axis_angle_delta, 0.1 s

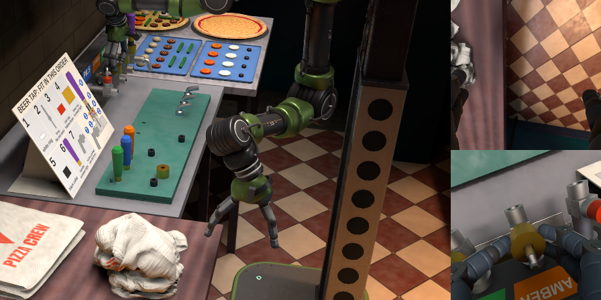R 697 -270 131, 5 17 -98, 24 96 18, 29, tips 0 -24 145, 12 22 146, -12 23 147. L 183 516 102, 10 17 -98, -100 -1 -10, 126, tips 0 75 145, 12 -74 147, -12 -74 147. Base. Camera 107 1697 994, 9 -86 -50, -99 -14 6

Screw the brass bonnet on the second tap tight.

right position: 0.0 0.0 0.0; rotation: 0.00 0.00 -1.00 34.0; gripper: 1.4; thumb: 0.0 1.4 -0.5; index: 0.0 -1.0 -0.3; middle: 0.0 -1.2 -0.3
left position: 0.0 0.0 0.0; rotation: 0.33 0.94 -0.05 0.1
